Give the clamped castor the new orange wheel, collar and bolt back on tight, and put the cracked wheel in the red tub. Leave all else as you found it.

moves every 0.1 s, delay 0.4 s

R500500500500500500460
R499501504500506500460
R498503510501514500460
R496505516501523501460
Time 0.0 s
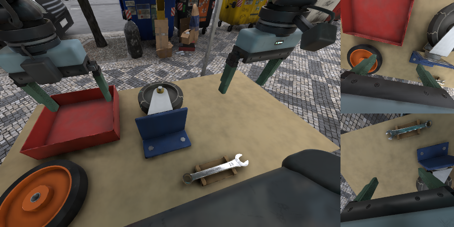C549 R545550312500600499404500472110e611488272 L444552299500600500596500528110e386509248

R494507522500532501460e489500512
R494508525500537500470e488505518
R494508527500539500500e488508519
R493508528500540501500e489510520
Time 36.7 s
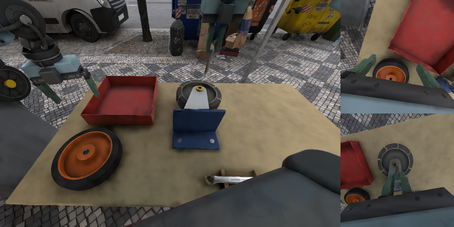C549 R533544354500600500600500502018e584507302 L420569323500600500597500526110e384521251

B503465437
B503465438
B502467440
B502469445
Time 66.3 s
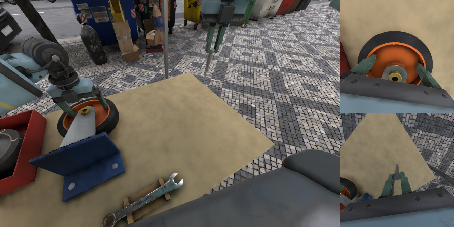C549 R533544354500600500600500504018e587507301 L420587323500600500597500526110e384544255

R504499496500494500500 L504463498e505471499
R503499497500495500500 L504474499e505480500
L503487499e503489500
L501496500500499500500e502494501
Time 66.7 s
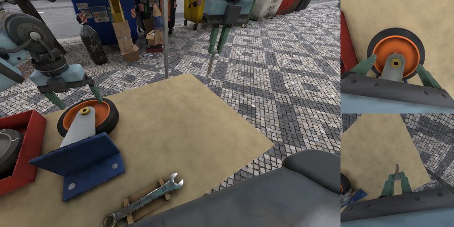C549 R535544351500600500599500516018e590507301 L421572321499600501597500526110e384534254

hold
R500501500
L500499500
hold
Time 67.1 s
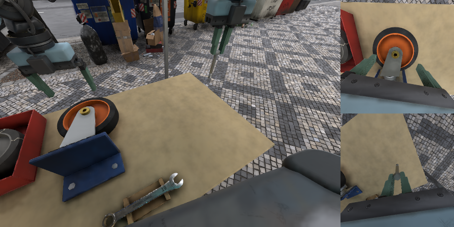C549 R536544350500600500597500524018e592507300 L422560321499600500596501526110e386525254

B500502503
B499506510
B498512520
B498518531
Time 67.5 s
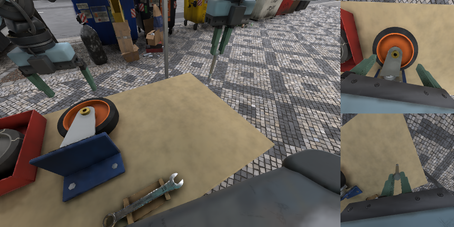C549 R536544350500600500597500523018e592507300 L422560321499600500596501527110e386524254

B497523541
B496527549
B495531555
B494533559
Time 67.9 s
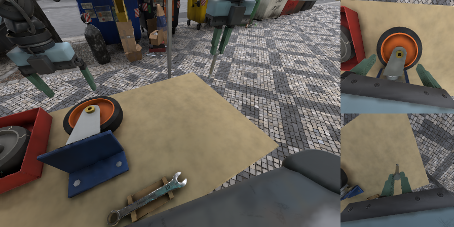C549 R536544350500600500597500523018e591507300 L422560320499600500596501527110e385524254

B494534561
B494534561
B494534560
B494532556
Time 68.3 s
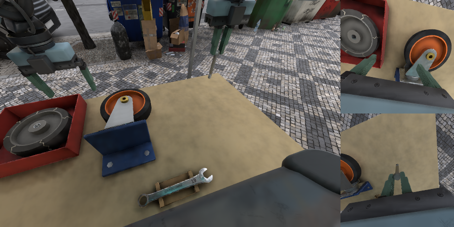C549 R536544350500600500597500523018e592507300 L422560321499600500596501527110e385524254

B495528550
B496523543
B497519534
B498513524
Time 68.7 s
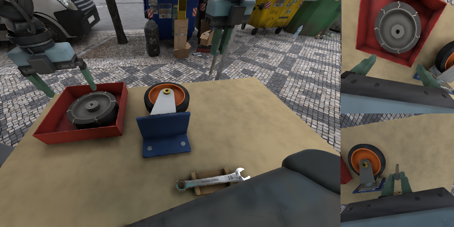C549 R536544350500600500597500523018e592507300 L422560321499600500596500527110e386524254

B499507513
hold
hold
hold
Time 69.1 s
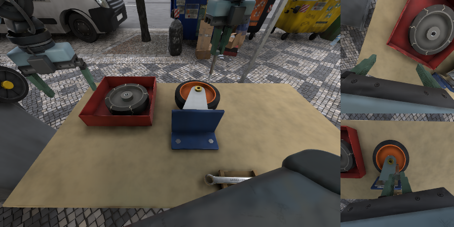C549 R536544350500600500597500523018e592507300 L422560321500600501596500527110e386524254

hold
hold
R499510500
R498520501
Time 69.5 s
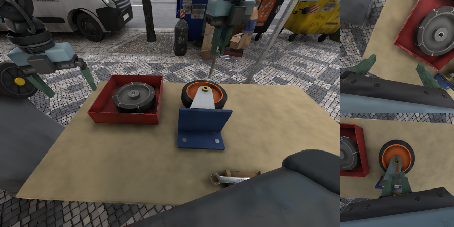C549 R536544350500600500597500523018e592507300 L422560321499600500596500527110e386524254

R497524501
R497522500
R498520500
R500517500
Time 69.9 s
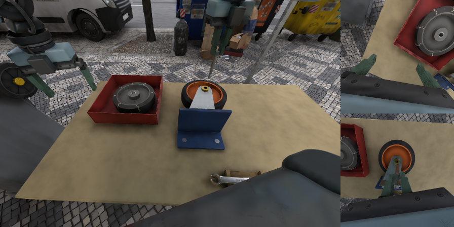C549 R536545350500600500597500523018e592508300 L422560321499600500596501527110e386524254

R500515500
R500516500
R500519500
R500523500
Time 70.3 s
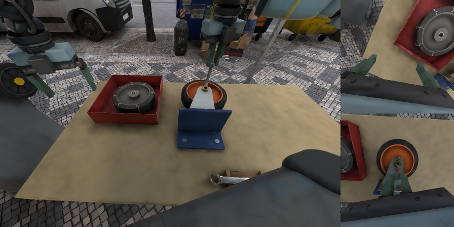C549 R535556350500600500597500523018e593512301 L422560321499600500596501527110e386524254

R500525500
R500525500
R500520500e503511502
R500515499
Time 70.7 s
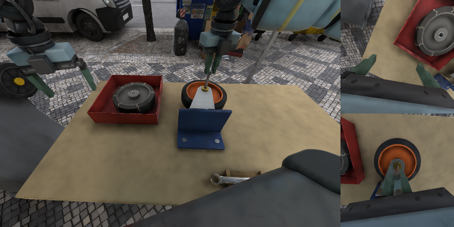C549 R535563350500600500597500524018e595514302 L422560321499600500596501527110e386524254

R500511500
R500509500
R500506500
hold
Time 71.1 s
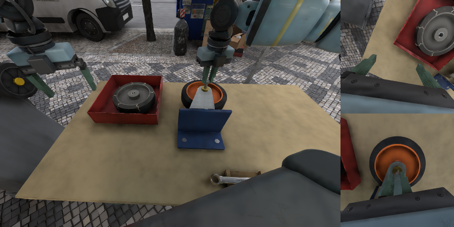C549 R535574350500600500597500523018e596519303 L422560321499600500596501527110e386524254

hold
R500502500500523500500
R500502500499546501500
R500502500499555501500e500497499
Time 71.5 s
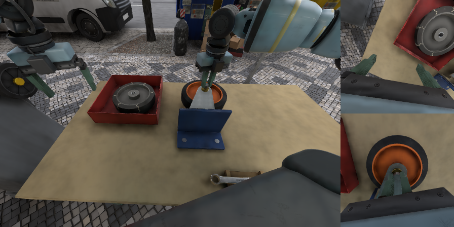C549 R535577350500600500597500523018e596521303 L422560321499600500596501527110e386524254

R500502500500556500500
R500502500499555500500
R500502499499555501500e498498501
R500502499500556500500
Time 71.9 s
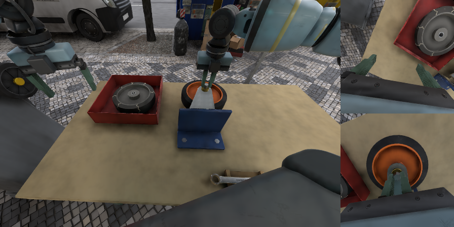C549 R535577351500600500598500480018e596519303 L422560321499600500596501527110e386524254

R500502499499555500500
R500502499499555501500
R500502499499555501500e500497499
R500502499499556500500
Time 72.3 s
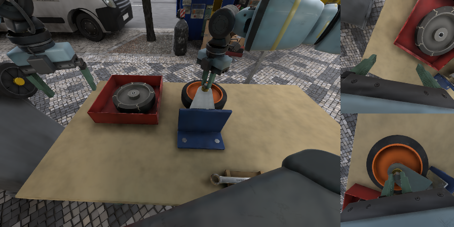C549 R535577350500600500551500414018e596518302 L422560321499600500596501527110e386524254

R500501499499556500500
R500501499499555501500
R500501498499555501500
R500501498499555501500e498495499
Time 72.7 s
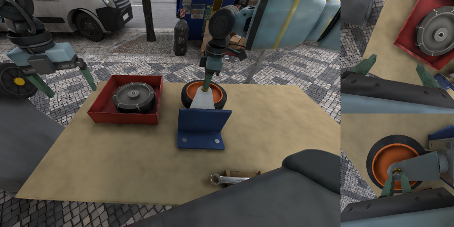C549 R535578351500600500471500404018e595515302 L422560321499600500596501527110e386524254

R500501498499555500500
R499501498499555501500
R499501498499555501500
R499501498498555501500e497495499
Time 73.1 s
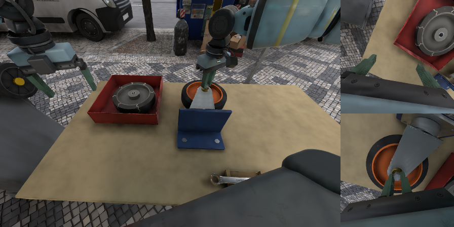C549 R535578351500600501410501457018e594512301 L422560321499600500596501527110e386524254

R499501498499555501500
R499501498499555501500
R499501498499556501500
R499501498499555501500
